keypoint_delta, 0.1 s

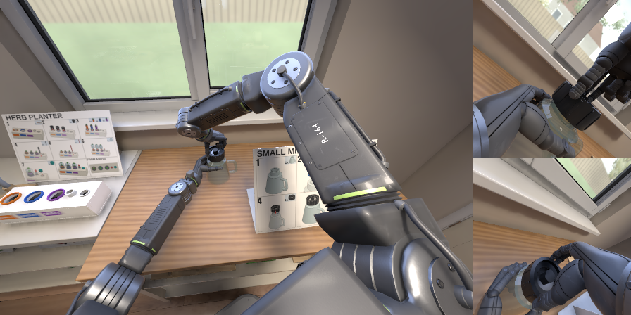R -86 416 497, 1 100 0, 63 -1 78, 69, tips 12 -2 105, 20 79 105, 5 80 105, -8 34 56, -18 33 50. L -91 480 497, 88 7 47, 47 0 -88, 80, tips 14 10 103, 18 -82 105, 4 -84 106, -10 -86 103, -23 -88 85. Base. Head -29 43. Camera 1375, 0 68 74, 100 0 0

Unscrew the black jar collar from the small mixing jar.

R500503500510500512491500489t500499500i499500500m501500500l500500499 L500500500493500514507501487t498469501i499527499m500518499r501508501 B500500500 E501500
